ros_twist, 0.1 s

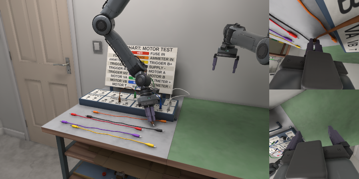R 369 -78 1121, 0 2 -100, 1 -100 -2, 94. L -4 185 897, -31 -43 -85, 82 -58 0, 10. Base. Camera -732 -156 1353, 80 49 -34, 52 -85 1

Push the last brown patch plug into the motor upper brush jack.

right_twist: {linear: {x: 0.000, y: 0.000, z: 0.000}, angular: {x: 0.00, y: 0.00, z: 0.00}}
right_gripper: {position: 0.094}
left_twist: {linear: {x: 0.000, y: 0.037, z: 0.156}, angular: {x: 0.45, y: -0.37, z: -0.59}}
left_gripper: {position: 0.000}
cmd_vel: {linear: {x: 0.000, y: 0.000}, angular: {z: 0.00}}
